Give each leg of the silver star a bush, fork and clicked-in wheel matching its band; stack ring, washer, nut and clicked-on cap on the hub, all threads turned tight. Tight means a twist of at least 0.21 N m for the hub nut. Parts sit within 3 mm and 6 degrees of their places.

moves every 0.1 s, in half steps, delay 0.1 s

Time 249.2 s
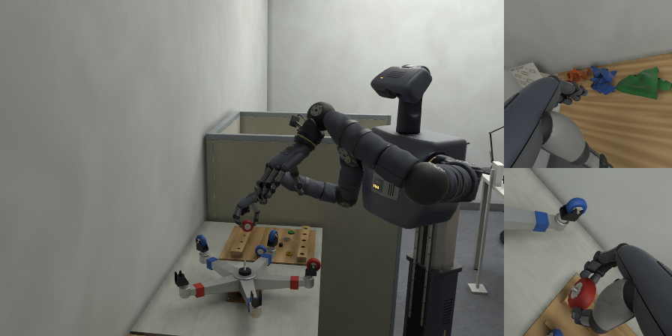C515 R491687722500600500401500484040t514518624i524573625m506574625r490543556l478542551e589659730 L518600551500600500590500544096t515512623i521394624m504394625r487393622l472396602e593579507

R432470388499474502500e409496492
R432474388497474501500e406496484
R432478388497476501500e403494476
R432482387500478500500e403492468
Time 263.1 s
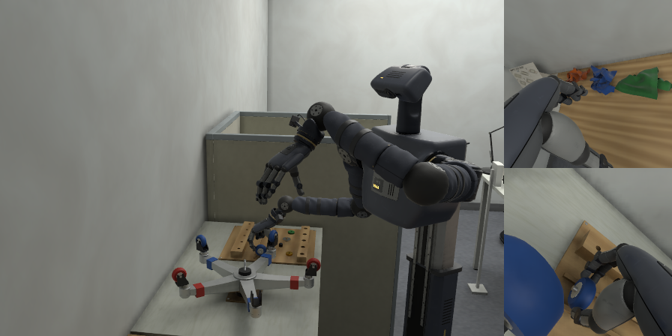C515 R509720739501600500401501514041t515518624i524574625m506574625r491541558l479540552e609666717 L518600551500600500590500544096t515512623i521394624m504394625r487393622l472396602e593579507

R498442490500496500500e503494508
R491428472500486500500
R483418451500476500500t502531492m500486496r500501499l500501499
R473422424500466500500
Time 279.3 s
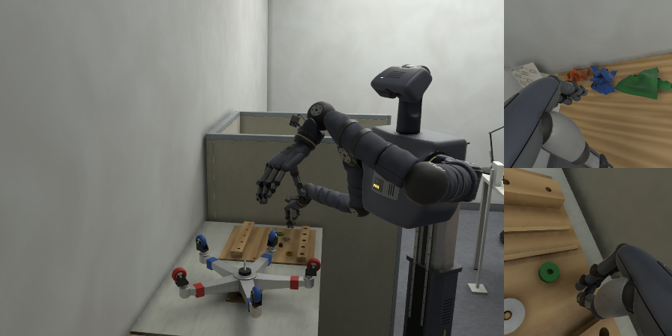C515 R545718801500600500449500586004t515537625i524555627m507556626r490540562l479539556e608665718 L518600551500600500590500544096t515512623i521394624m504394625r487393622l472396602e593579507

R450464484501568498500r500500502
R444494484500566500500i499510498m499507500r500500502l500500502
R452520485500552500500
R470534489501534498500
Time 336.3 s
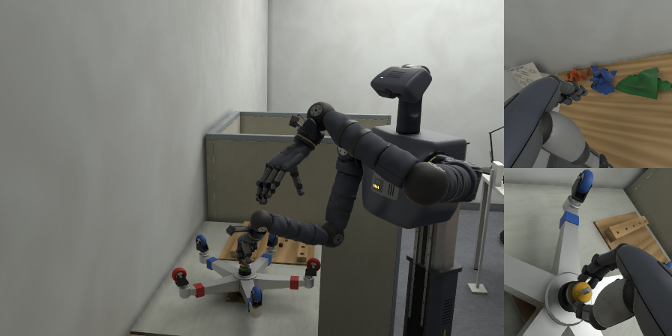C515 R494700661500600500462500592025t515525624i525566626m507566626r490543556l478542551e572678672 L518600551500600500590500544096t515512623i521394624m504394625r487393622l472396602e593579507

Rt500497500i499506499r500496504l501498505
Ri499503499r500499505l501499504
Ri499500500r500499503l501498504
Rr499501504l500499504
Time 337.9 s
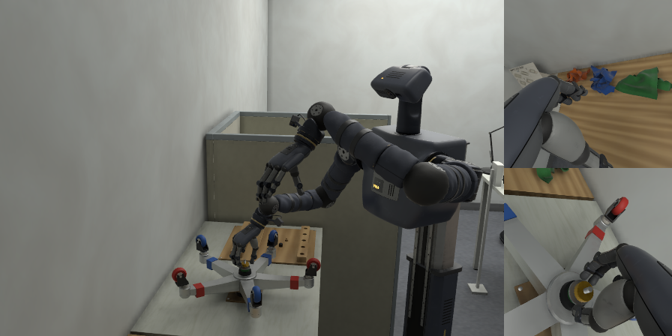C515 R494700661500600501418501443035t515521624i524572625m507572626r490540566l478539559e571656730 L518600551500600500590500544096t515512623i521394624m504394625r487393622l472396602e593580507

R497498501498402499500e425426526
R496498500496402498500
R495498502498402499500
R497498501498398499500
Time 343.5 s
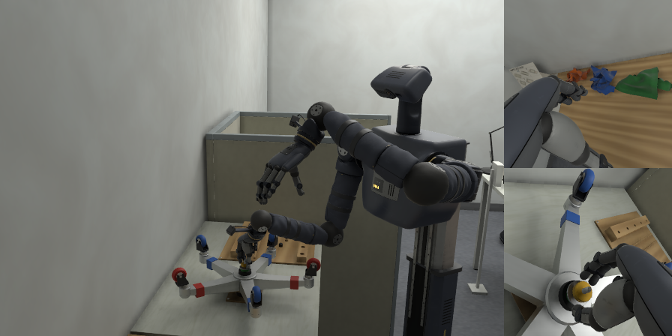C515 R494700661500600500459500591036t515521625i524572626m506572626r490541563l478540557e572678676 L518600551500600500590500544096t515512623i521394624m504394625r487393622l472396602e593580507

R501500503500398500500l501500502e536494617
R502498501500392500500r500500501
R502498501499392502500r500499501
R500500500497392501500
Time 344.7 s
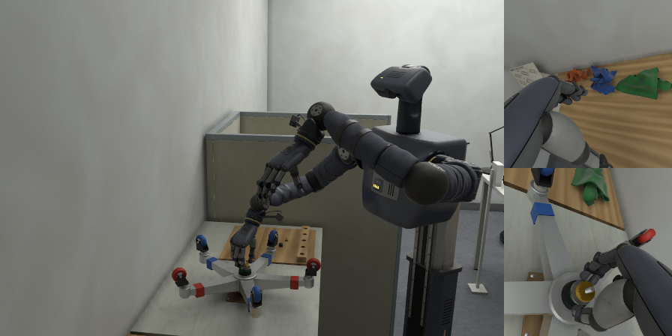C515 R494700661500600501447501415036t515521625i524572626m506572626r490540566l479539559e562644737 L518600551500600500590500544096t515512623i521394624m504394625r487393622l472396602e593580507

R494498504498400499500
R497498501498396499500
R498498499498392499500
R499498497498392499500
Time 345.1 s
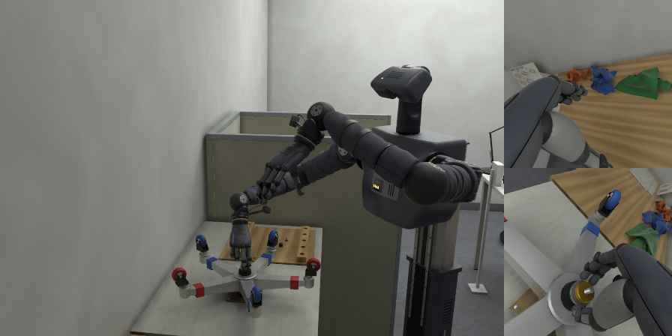C515 R494700661500600501518501402036t515521625i524572626m506572626r490540566l479539559e548640731 L518600551500600500590500544096t515512623i521394624m504394625r487393622l472396602e593580507

R499498497500392500500
R498500499502392501500
R500498500502412501500t500506500i500494500m500494500
R500498500500452500500
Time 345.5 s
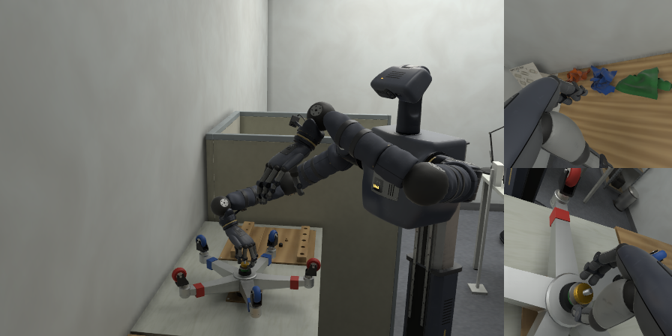C515 R494700661500600499582500443036t515521625i524572626m506572626r490540566l479539559e535643715 L518600551500600500590500544096t515512623i521394624m504394625r487393622l472396602e593580507

Rt500506500i500494500m500494500
Rt500500499i500494500m500494500
Rt500499500i500494500m500494500
Rt501504499i499498499m500498499
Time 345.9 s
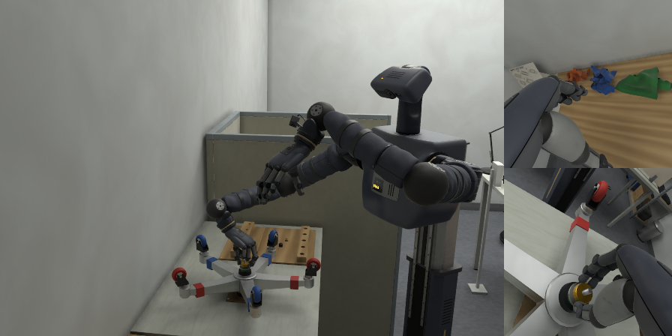C515 R493700661500600499592500462025t515526625i524565626m506565626r490540566l479539559e532643711 L518600551500600500590500544096t515512623i521394624m504394625r487393622l472396602e593580507

Rt501513497i499496498m500496497r500500498l500500499
Rt502520495i499493497m500493496r500500497l500500497
R499500502502520501500t502522494i499490497m500491496
R502500501502560501500r500500497l501501497
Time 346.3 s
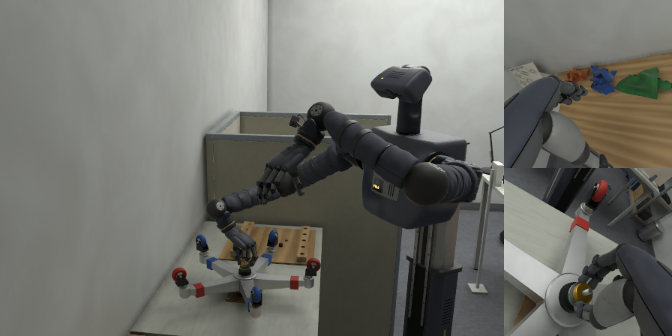C515 R493700661500600499592500462022t514527624i524564625m506564625r490540564l479539558e532643711 L518600551500600500590500544096t515512623i521394624m504394625r487393622l472396602e593580507

R502500501500594500500m499490496r500500497
R501500503498606499500t504520494l501501498
R501500503498608499500r500500497l500500498e563484579
R501500503500608500500
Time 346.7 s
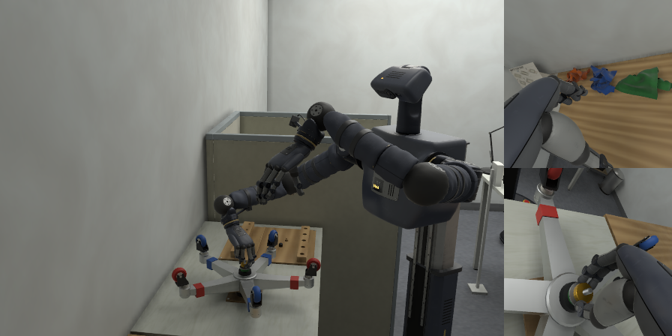C515 R493700661500600500557500418021t513528624i525564625m506564625r490540561l479540555e540643722 L518600551500600500590500544096t515512623i521394624m504394625r487393622l472396602e593580507

R501500503500608500500r500501497l500500498
R502500501500606500500e561480554
R504500500500602500500e574522526
R504500500499598502500t505519494i497489496r500501499l500501499e588568495
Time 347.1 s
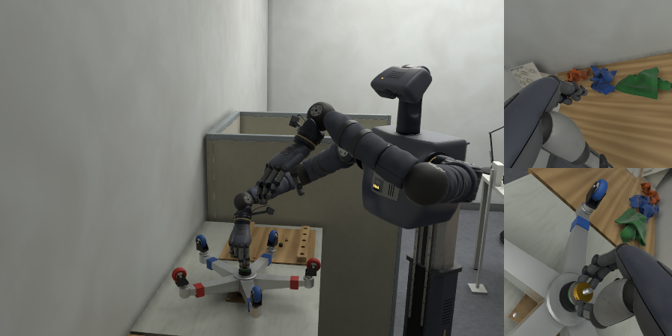C515 R493700661501600501473501404021t514528624i525564626m506564625r490541558l479540552e557640737 L518600551500600500590500544096t515512623i521394624m504394625r487393622l472396602e593579507

R504500502499600502500e587586473
R504500502500604500500
R503500499502608501500r500501499l500501499e568598421
R503500499502608501500
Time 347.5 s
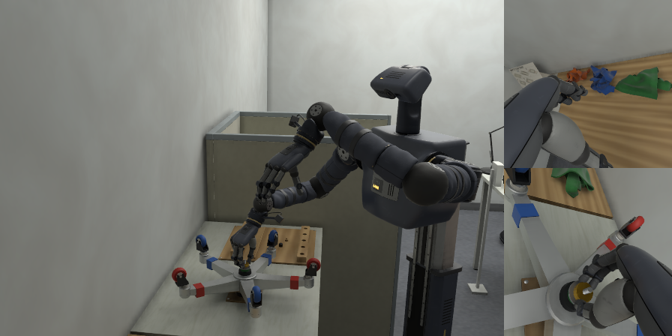C515 R494700661500600499421500438021t515529624i523565625m506564625r490542557l478541552e570653732 L518600551500600500590500544096t515512623i521394624m504394625r487393622l472396602e593580507

R502500501500610500500
R502500501501610498500
R503500499503610499500t501518494r499501500
R503500499503608499500e485540366
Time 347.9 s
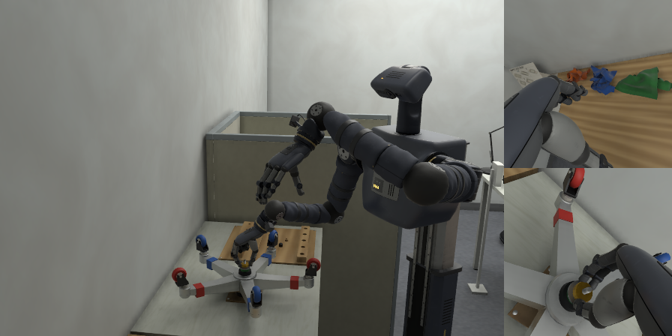C515 R494700661500600499401500512021t516529624i523565625m506563625r490542556l478542551e579672708 L518600551500600500590500544096t515512623i521394624m504394625r487393622l472396602e593580507

R503500499503608499500e467522382
R501500498501608498500
R501500498501598498500
R503500499501560498500
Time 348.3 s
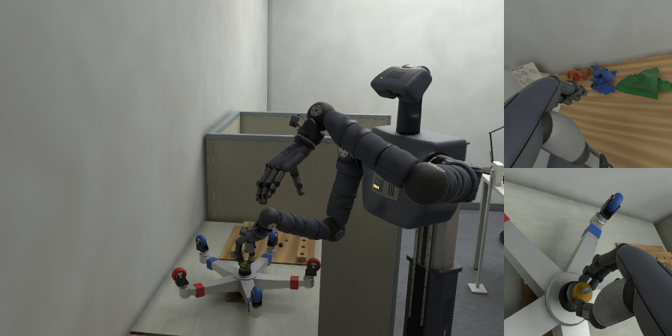C515 R493700661500600499439500579021t516528624i523565625m506563625r489543556l478542551e574678682 L518600551500600500590500544096t515512623i521394624m504394625r487393622l472396602e593580507

hold
hold
Rt500518495i499489497m500492497
Rt500509498i499495499m500496499
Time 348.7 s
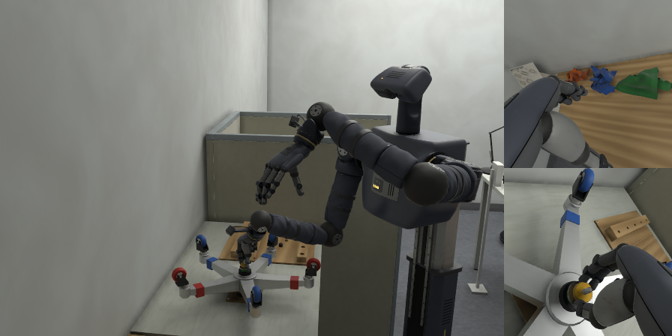C515 R494700661500600499462500593021t516528624i523565625m506563625r489543556l478542551e571678674 L518600551500600500590500544096t515512623i521394624m504394625r487393622l472396602e593580507

Rt499500500i499500500m500501500
Rt500498500i499502500m500502500
Rt500497500i500503500m500503500
Rt500496500i500503500m500503500
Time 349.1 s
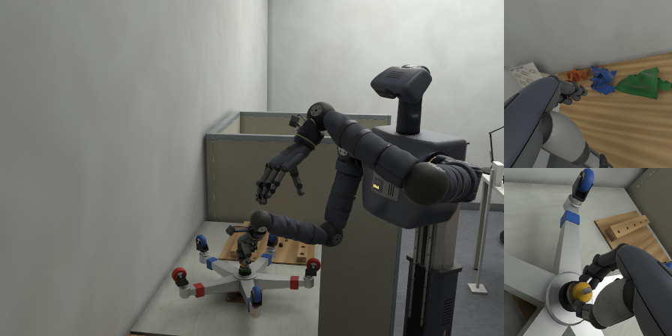C515 R494700661500600500462500593024t515527624i523567626m506565625r489543556l478542551e571678674 L518600551500600500590500544096t515512623i521394624m504394625r487393622l472396602e593580507

Rt500496500i500504500m500506500r500499502l500499502
Rr500497504
Rr501497505l501498505
Rr500499506l501497504
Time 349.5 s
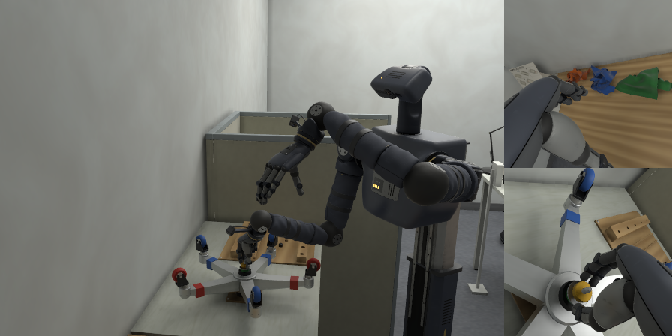C515 R494700661500600500462501592033t515522624i523571626m506570625r490541558l478541552e571678674 L518600551500600500590500544096t515512623i521394624m504394625r487393622l472396602e593580507

Rm501501500l501498505
R500500500500474500500r500501503l501499504e507500534
R500500500500432500500r500500502l501500502
R501498503500402500500r500500502l500500501
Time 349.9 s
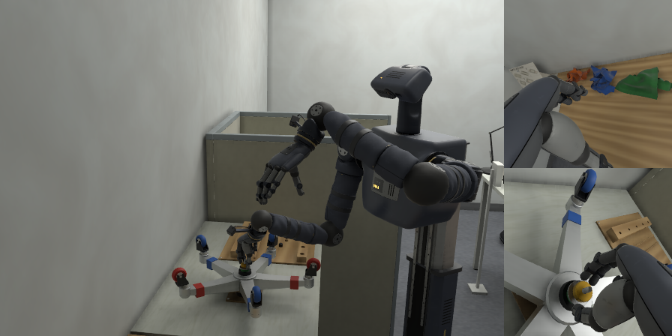C515 R494700661500600500456501590035t515522624i523571626m506572625r490540564l479539558e572678676 L518600551500600500590500544096t515512623i521394624m504394625r487393622l472396602e593579507

R501498503499392502500e531484626
R501498503499392502500
R500500500500392500500
R498500499498392499500
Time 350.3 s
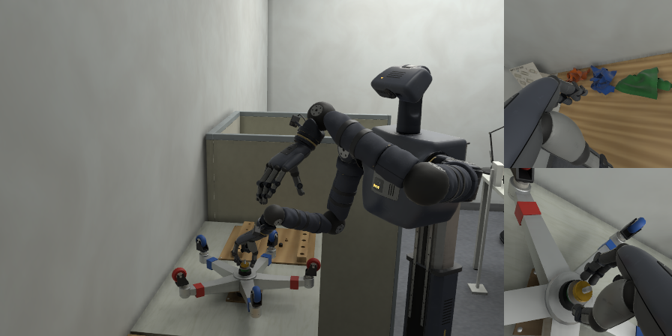C515 R494700661500600500407500536035t515522624i523571626m507572625r490540566l478539559e578675701 L518600551500600500590500544096t515512623i521394624m504394625r487393622l472396602e593580507

R500498500497392501500e479420631
R499498502497392501500
R499498502497392501500
R499498502498396499500
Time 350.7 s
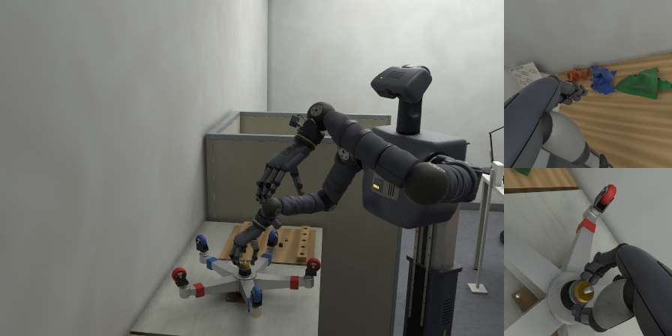C515 R494700661500600501413501450035t515522624i523571626m507572625r490540566l478539559e569653732 L518600551500600500590500544096t515512623i521394624m504394625r487393622l472396602e593580507

R497496501497402501500e432414544
R495498502497406501500
R496498500497408501500e438466492
R496498500498406499500
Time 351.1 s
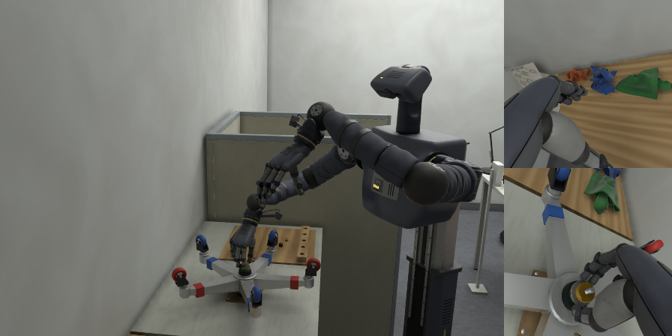C515 R494701661500600501467501406035t515522624i523571626m507572625r490540566l478539559e556640737 L518600551500600500590500544096t515512623i521394624m504394625r487393622l472396602e593579507

R497498501498400499500
R498498499498396499500
R498498499500394500500
R498498499500392500500
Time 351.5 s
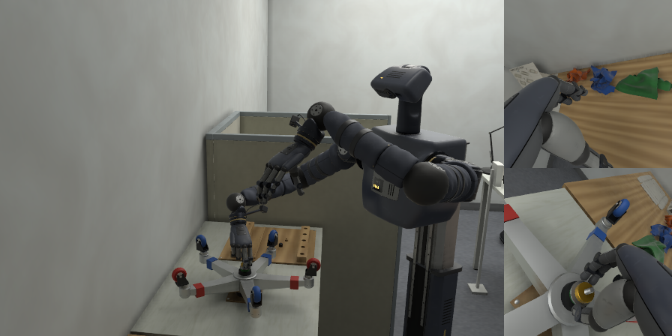C515 R494700661500600500530500404035t515522624i523571626m507572625r490540566l478539559e546642728 L518600551500600500590500544096t515512623i521394624m504394625r487393622l472396602e593579507

R498500499500392500500
R498500499500400500500t500504500i501495500m500496500
R500498500502436501500m500495500
R500498500502474501500t500504500i500494500m500495500
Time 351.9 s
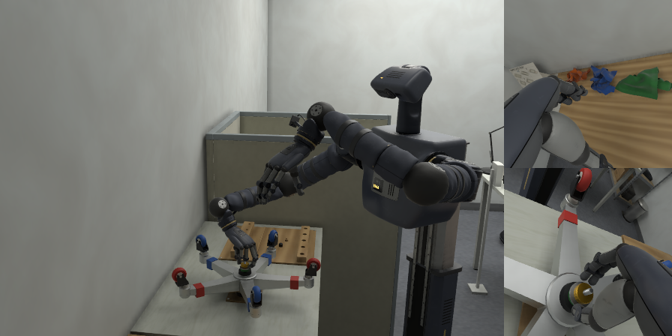C515 R493700661500600499588499452033t515523624i523570626m507571625r490540566l478539559e533643713 L518600551500600500590500544096t515512623i521394624m504394625r487393622l472396602e593579507

Rt500504500i500494500m500495500
Ri500494500m500495500
Rt500499500i500498500m500499500
Rt501511498i499494498m499495498r500500499
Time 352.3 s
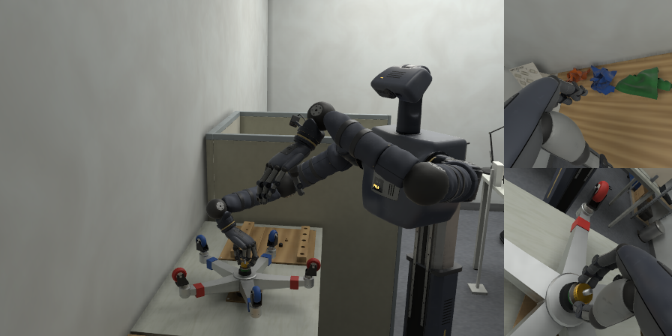C515 R494700661500600499593500462024t515526624i524565626m507566626r490540566l478539559e532643711 L518600551500600500590500544096t515512623i521394624m504394625r487393622l472396602e593579507

Rt502522493i498489496m499490495r500500497l501501498
R500500500500508500500t503530489i497485494m499487494
R500502500500546500500r500500497l501501497
R502502501500588500500i497483494m500487494r500500497
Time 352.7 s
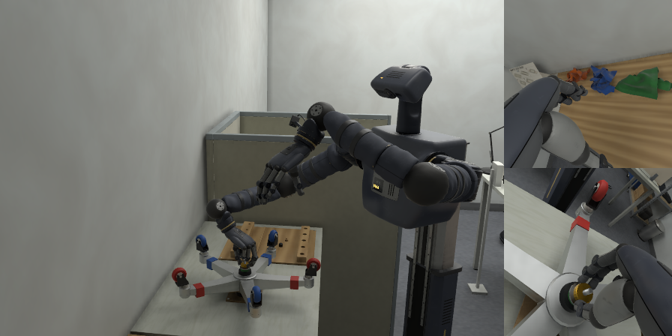C515 R493700661500600500592500460021t515528624i524564626m506564625r490540564l479539558e532643711 L518600551500600500590500544096t515512623i521394624m504394625r487393622l472396602e593580507

R502500501500610500500m500487495l500500498
R502500501500614500500r500500497l500500498
R501500503500614500500e569480581
R501500503500612500500r500501497l500501498
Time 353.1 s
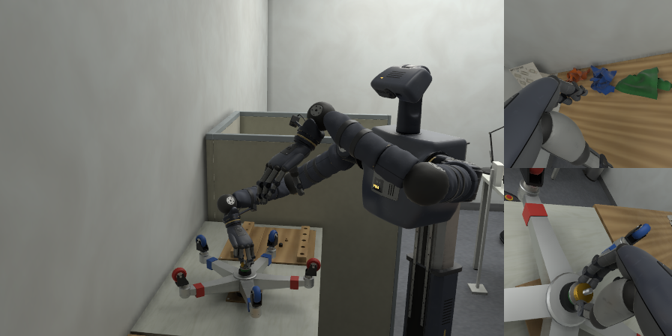C515 R494700661500600501534500406020t513528624i524564625m506564625r490540560l479540554e547642729 L518600551500600500590500544096t515512623i521394624m504394625r487393622l472396602e593580507

R502500501500610500500e572492554
R503500499497608501500t506528489r500501498l500501498e589540518
R502500501499606502500e597574489
R504502502500606500500r500501498l500501498
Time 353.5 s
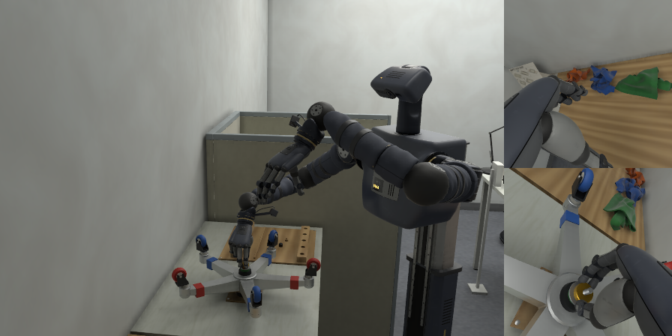C515 R494700661501600500466500406020t513528624i524563625m506564625r490541558l478541553e559644735 L518600551500600500590500544096t515512623i521394624m504394625r487393622l472396602e593579507

R502502501502608501500e578586443
R502500501502612501500
R502500501502614501500
R502502501501616498500
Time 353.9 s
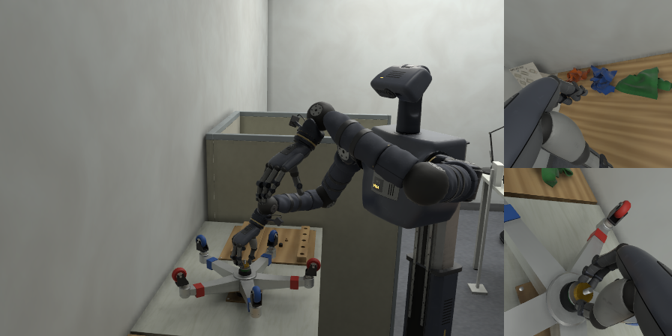C515 R494700661500600499410500457020t514529624i524564626m506564625r490542556l478542551e575662724 L518600551500600500590500544096t515512623i521394624m504394625r487393622l472396602e593579507

R502502501501616498500
R502500501503614499500
R502500501503598499500t508528490m499486494r499501500e481530391
R502500501503576499500
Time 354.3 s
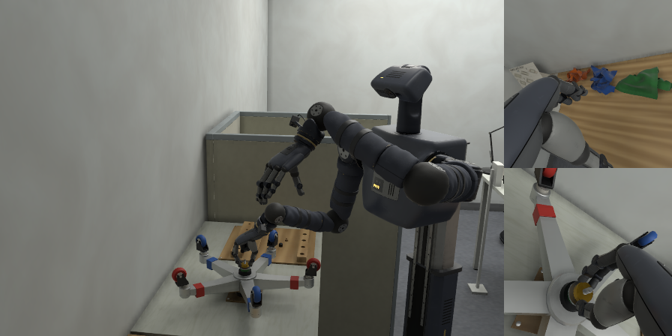C515 R494700661500600499407500538020t512529623i524564626m507564625r490542556l478542551e580676696 L518600551500600500590500544096t515512623i521394624m504394625r487393622l472396602e593579507

R502500501503562499500
R502500501501560498500t513528490e476502437
R504500502501558498500
R504500502501558498500
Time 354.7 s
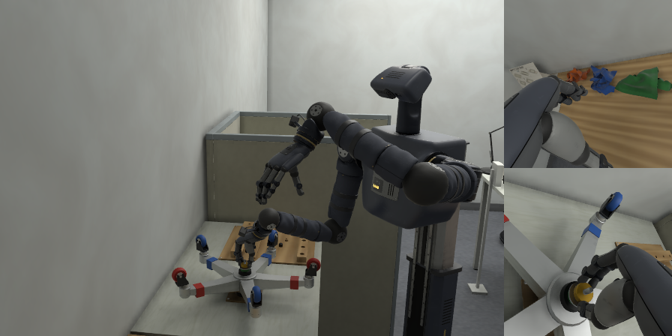C515 R493700660499600499441500581020t514529624i525562625m506566625r489543556l478542551e574678678 L518600551500600500590500544096t515512623i521394624m504394625r487393622l472396602e593579507

R505500502501542498500m499483493
R507500503501520498500
hold
hold
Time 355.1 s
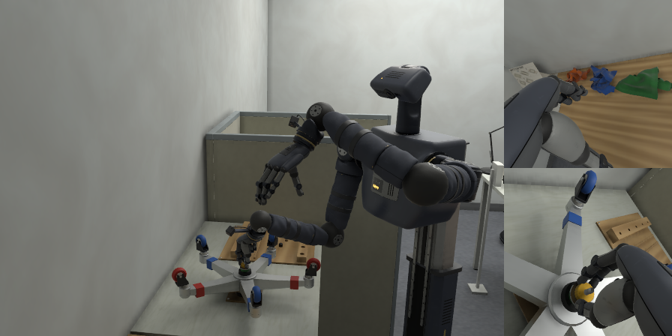C515 R493700660500600500461500592019t513529624i525562625m505566625r489543556l478542551e572678672 L518600551500600500590500544096t515512623i521394624m504394625r487393622l472396602e593580507

Rt509525491i496486495m500485494
Rt504512497i498494498m500493498
Rt500499500i500501500m500501500
Rt500498500i500502500m500502500
Rt500497500i500502500m500503500
Rt500497500i499502500m500504500
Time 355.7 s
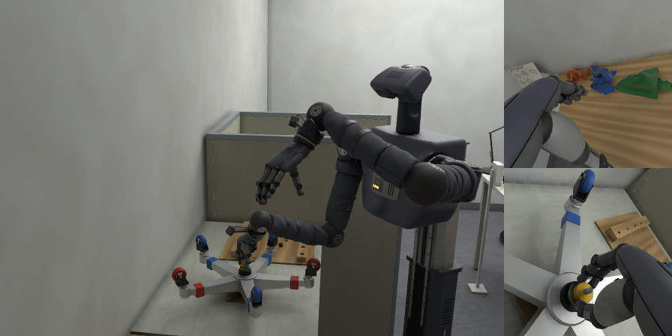C515 R494700661500600500462500593025t513527624i526566626m505567626r489543556l478542551e572678672 L518600551500600500590500544096t515512623i521394624m504394625r487393622l472396602e593580507

Rt501492500i499509500m500509500r500499502l500499501
Ri499511499m500506499r500500504l501498505
R498500499t501495500i499507499r500499503l500499504
Ri499502500m501500500r500498506l501498504
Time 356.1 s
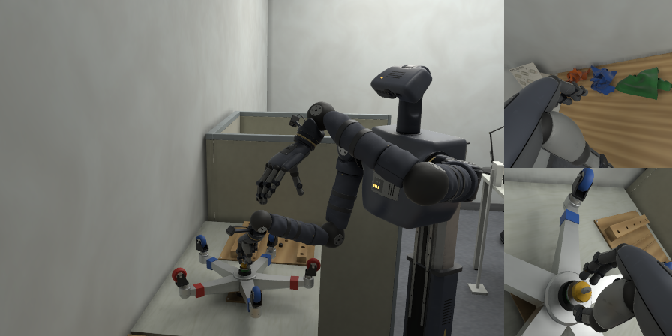C515 R494700661500600500462500593040t514520624i525575625m505575625r490542559l478540554e572678672 L518600551500600500590500544096t515512623i521394624m504394625r487393622l472396602e593580507

Rl501498503
R500492500i499499500r500499505l501499503
R500480500r500500502
R500468500r500500502l500500502
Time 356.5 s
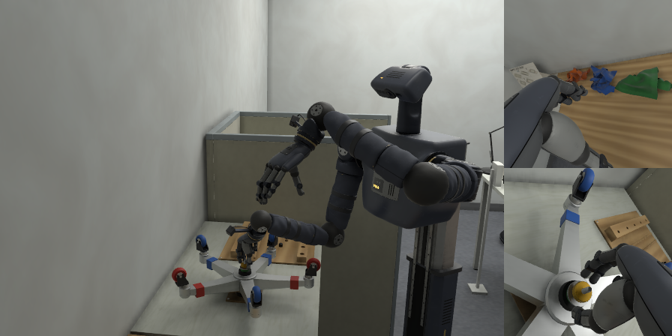C515 R494700661500600500462500592041t514519624i524575625m506575625r490540564l479538557e572678672 L518600551500600500590500544096t515512623i521394624m504394625r487393622l472396602e593580507

R499460502t501501500i500499500m500498500l500500502e490496489
R493462515500498500500t501505500i500496500m500495500e489498495
R486470536500494500500m500495500
R477480566500482500500t500504500i500496500
